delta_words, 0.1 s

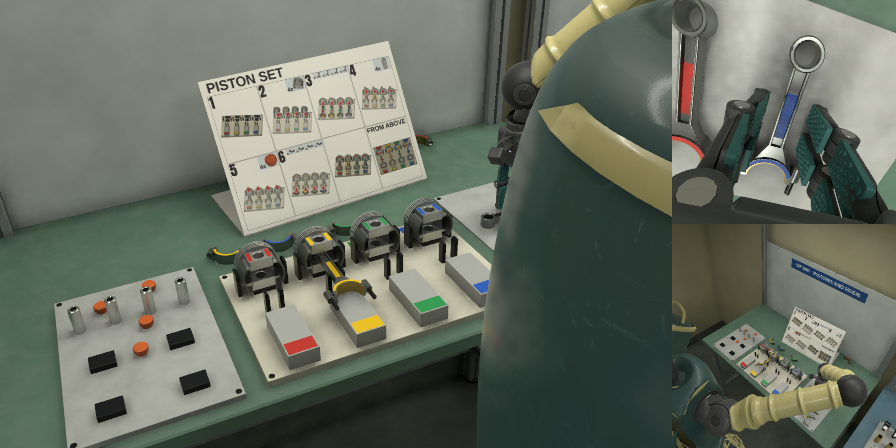R 308 651 1100, 0 100 0, -39 0 92, 38. Base. Camera 675, -3 52 85, 100 5 0

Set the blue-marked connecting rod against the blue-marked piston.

R left 1 down 1 close 38 B500500500
